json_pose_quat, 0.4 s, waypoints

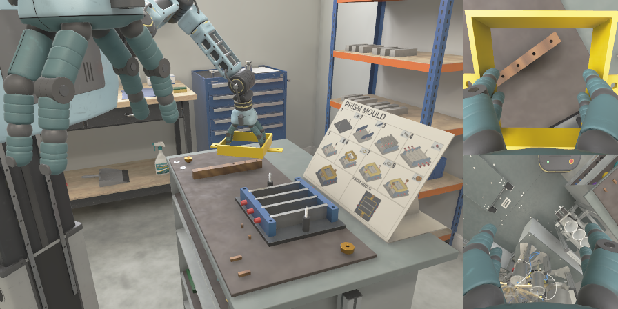R 428 -196 455, 0 0 -100, 0 100 0, 112, tips 19 -66 131, 19 66 131, -19 66 131, -19 -66 131. L 169 630 131, -5 20 -98, 98 19 -1, 109, tips 19 63 132, 19 -62 132, -19 -62 132, -19 63 132. Base. Camera 658 -402 539, -44 82 -37, 89 46 -3
{"right": {"position": [0.428, -0.196, 0.455], "rotation": [0.001, 0.001, 1.000, -0.001], "gripper": 0.112, "thumb": [0.019, -0.066, 0.131], "index": [0.019, 0.066, 0.131], "middle": [-0.019, 0.066, 0.131], "ring": [-0.019, -0.066, 0.131]}, "left": {"position": [0.169, 0.630, 0.131], "rotation": [0.084, -0.635, -0.765, -0.062], "gripper": 0.109, "thumb": [0.019, 0.063, 0.132], "index": [0.019, -0.062, 0.132], "middle": [-0.019, -0.062, 0.132], "ring": [-0.019, 0.063, 0.132]}, "base": [0.000, 0.000, 0.000]}

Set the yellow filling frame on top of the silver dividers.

{"right": {"position": [0.427, -0.196, 0.455], "rotation": [0.000, 0.001, 1.000, 0.000]}, "left": {"position": [0.266, 0.540, 0.131], "rotation": [0.062, -0.786, -0.609, -0.084], "gripper": 0.112, "thumb": [0.019, 0.080, 0.124], "index": [0.019, -0.084, 0.121], "middle": [-0.019, -0.084, 0.121], "ring": [-0.019, 0.079, 0.124]}}
